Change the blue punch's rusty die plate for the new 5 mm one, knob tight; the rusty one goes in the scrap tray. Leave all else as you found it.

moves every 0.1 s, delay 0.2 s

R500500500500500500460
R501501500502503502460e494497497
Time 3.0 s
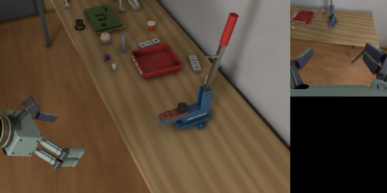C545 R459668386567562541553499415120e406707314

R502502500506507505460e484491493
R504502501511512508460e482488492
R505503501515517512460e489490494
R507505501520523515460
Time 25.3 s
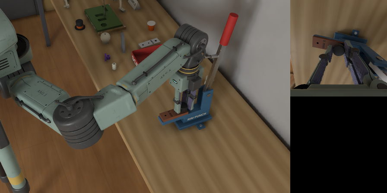C545 R533710451500600500573500569028e466665393

R501499500500438500500e499497500
R501499500500438500500e501502500
R501499500500438500500e499497500
R501499500500438500500e499495501
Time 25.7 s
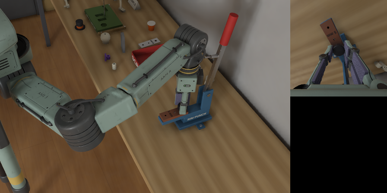C545 R533710451500600500492500600028e466667393

R501499500500438500500e501500501
R501499501500439500500e502505500
R501498501500438500500e500497501
R500498501500439500500e500497501
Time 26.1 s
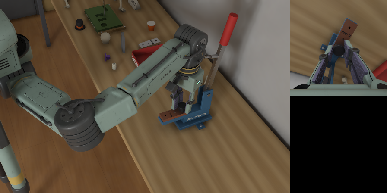C545 R533710451500600500417500555028e466667393

R500498500500439500500e501503500
R500498500500437500500e500496501
R500498500500438500500e499495501
R500498500500438500500
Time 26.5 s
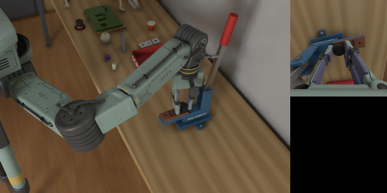C545 R533710451500600500405500470028e466667393

R500498500500443500500e500497501
R500498500500464500500e497488501
R500498500500486500500
hold
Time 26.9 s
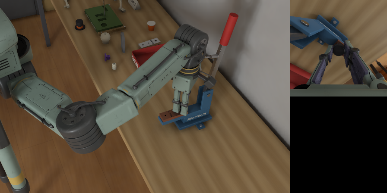C545 R533710451500600500463500407028e466667393

hold
R500498500500507500510
R500498500500516500507
R500498500500534500500e497490501
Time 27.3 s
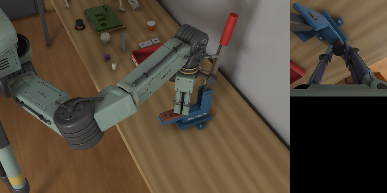C545 R533710451500600500474500403028e466665393

R499499499500550500500
R499501499500558500500e495484502
R500501500500559501500
R500500500500561501500e496483504
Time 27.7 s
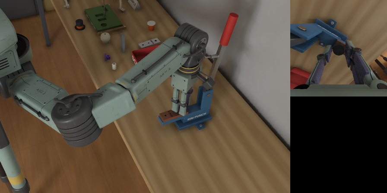C545 R533709451501600500434501425035e465662393

R500501500500560500500e498492502
R500500500500560500500
R500500500500559500500
R500500500500561500500e501503499
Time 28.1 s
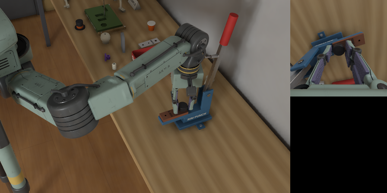C545 R533710451500600500400500504035e463656395

R500500500500561500500
R500501500500560500500e501504499
R500500500500561500500
R500501501500559500500
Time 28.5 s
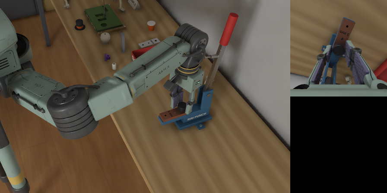C545 R533710451500600500438500578035e463656394

R500500500500561500500e501502500
R500500500500561500500
R500501500500561500500e501504499
R500500500500560500500
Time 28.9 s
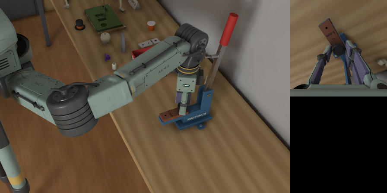C545 R533710451500600500521500598035e463656395

R500500500501561500500e499499500
R500500500500560500500e500502499
R500500500500557500500
R500500500500535500500
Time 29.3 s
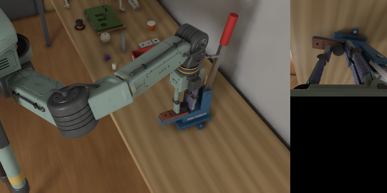C545 R533710451500600500589500546035e463656395

R500500500500513500500
hold
R500500500500500500500
R500500500500500500487
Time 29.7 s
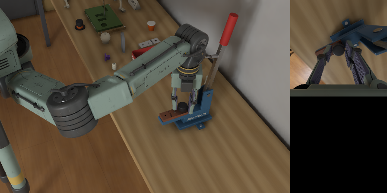C545 R533710451500600500600500493035e463656395

R500500500500498500500
R500500500500493500500
R500500500500473500500
R501500500500451500500e503512497
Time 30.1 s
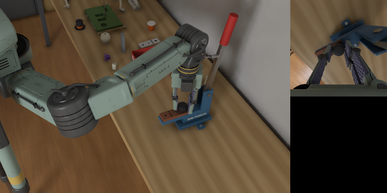C545 R533710452500600500600500495029e463656395

R501500500500441500500
R501500500500439499500e503514497
R501500500500438500490
R501499500500439500500e504513499
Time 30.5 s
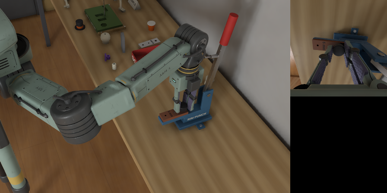C545 R533710451500600500580500560028e465660394

R501499500501439500500
R501499500500439500500e503510499
R501499500500438500500e499497500
R501499500501437500500e498495500
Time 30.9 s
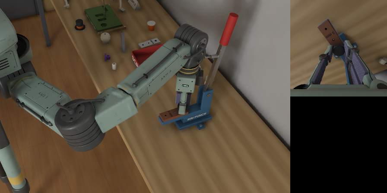C545 R533710451500600500503500600028e466667393

R501499500500438500500
R501499500500439500500e500500500
R501499501501439500500e498494500
R501499501500439500500
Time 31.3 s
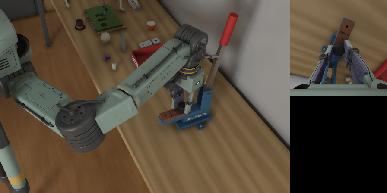C545 R533710451500600500423500564028e467667393

R500498500500439500500e501502500
R500498500500438500500e498494500
R500498500500438500500e500497501
R500498500500438500500e501503500
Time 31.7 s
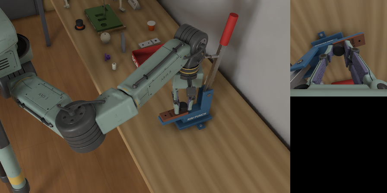C545 R533710451500600500402500480028e466667393

R500498500500439500500e500496501
R500498500500443500500e500497501
R500498500500463500500
hold
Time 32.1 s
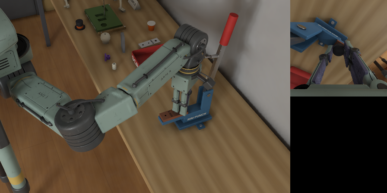C545 R533710451500600500454500411028e466666393

hold
hold
R500500500
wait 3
R500499500500506500510
R500498500500516500508
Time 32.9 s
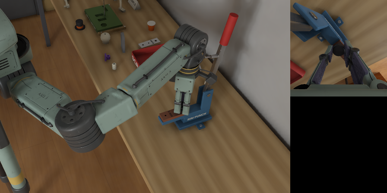C545 R533710451500600500474500403028e466667393

R500498499500534500500e498491501
R500499499500550500500
R500501500500559500500e496486502
R500501501500560500500
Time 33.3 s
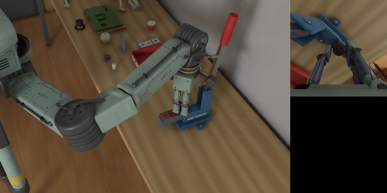C545 R533709451501600500452501413036e466666393

R499500500500561500500e495484502
R500500500501561500500e495483503
R500500500501561500500
R500500500500561500500e499496501
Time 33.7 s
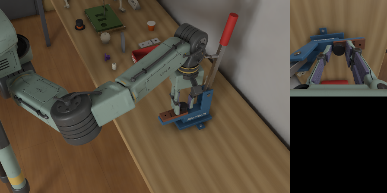C545 R533710451501600500402501480036e464660394

R500500500500559501500
R500501500500559500500e501502500
R500500500500560500500
R500500500500561500500
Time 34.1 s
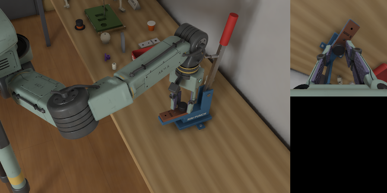C545 R533710451500600500423500563036e463657395

R500500500500561500500e501503499
R500500500500560500500
R500501500501560500500
R500500500500561500500e500500500
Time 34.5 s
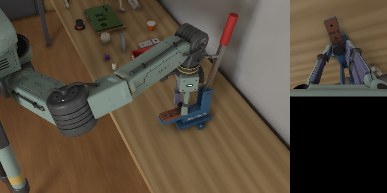C545 R533710451500600500499500600036e463656395

R500500500500560500500
R500501500500559500500e501504499
R500500500500561500500
R500500500500557500500
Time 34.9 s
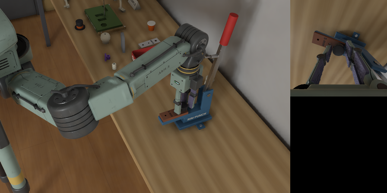C545 R533710451500600500577500564036e463656395

R500500500500535500500e499499500
R500500500500513500500
hold
R500500500
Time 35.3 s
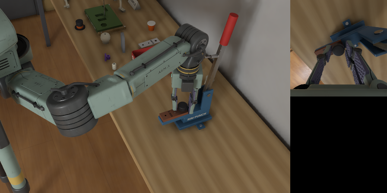C545 R533710451500600500600500495036e463656395

R500500500500500500486
R500500500500498500500
R500500500500493500500
R501500500500473499500
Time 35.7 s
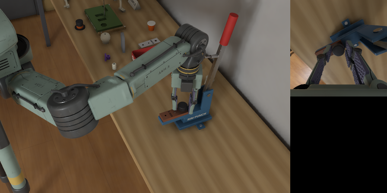C545 R533710451500600500600500493034e463656395

R501500500500451500500e504513497
R501500500500440500500
R501500500500438500490e503514497
R501499500500439500500
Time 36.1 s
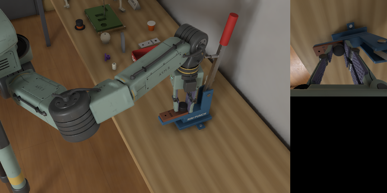C545 R533710451500600500595500530028e464660394

R501499500501439500500e503513498
R501499500501437500500
R501499500500438500500e503508500
R501499500500437500500e498495500
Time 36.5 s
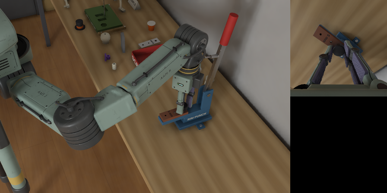C545 R533710451500600500536500593028e466666393

R501499500500438500500
R501499500500438500500e501503500
R500499500501438500500e498495500
R500499500500438500500e499497500
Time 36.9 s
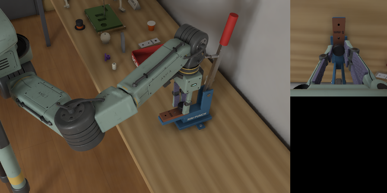C545 R533710451500600500449500586028e467667393

R500498500500438500500e501503500
R500498500500439500500e499497500
R500498500500439500500e499497500
R500498500500439500500e501503500
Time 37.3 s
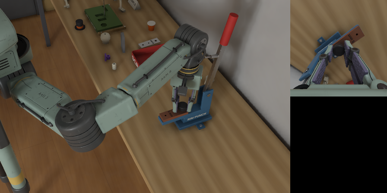C545 R533710451500600500401500513028e466667393

R500498500500439500500e500500500
R500498500500439500500e499494501
R500498500500443500500
R500498500500462500500
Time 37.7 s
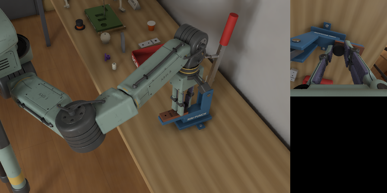C545 R533710451500600500428500430028e466667393

hold
hold
hold
R500500500
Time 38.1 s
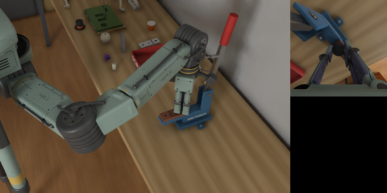C545 R533710451500600500475500403028e467668393

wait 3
R500499500500506500510
R500498500500516500508
R500498500500534500500e498492501
R500499500500550500500
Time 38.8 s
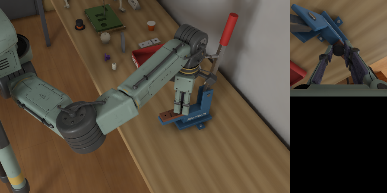C545 R533710451500600500468500405030e467668393

R500500499500559500500e496486501
R500501499500559500500
R500500500500561500500e494484501
R500501500501560500500
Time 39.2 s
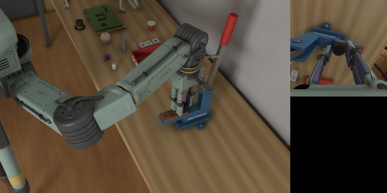C545 R533709451500600500413500450036e466664393

R500500500500561500500e495484503
R500500500500561500500
R500499500500561500500e499496501
R500500500501560500500
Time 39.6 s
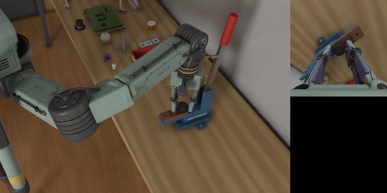C545 R533710451500600500406500535036e464658394

R500501500501560500500
R500501500500560500500e500500500
R500500500500561500500
R500500500500559500500e502505499
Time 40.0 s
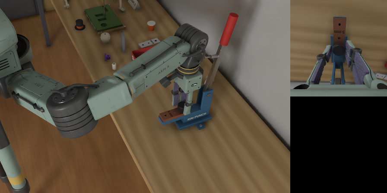C545 R533710451501600500468500595036e463656394

R500500500500559500500
R500500500501561500500e501501500
R500500500500560500500
R500500500500559500500e500499501
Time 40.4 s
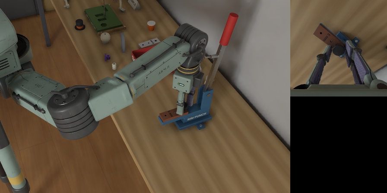C545 R533710451501600500552500585036e463657394

R500500500500559500500e501504499
R500500500501557500500
R500500500501536500500
hold
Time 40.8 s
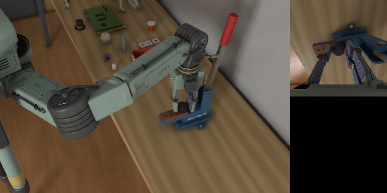C545 R533710451500600500599500515036e463657394

R500500500500502500500
hold
hold
R500500500500498500486
R500500500500493500500
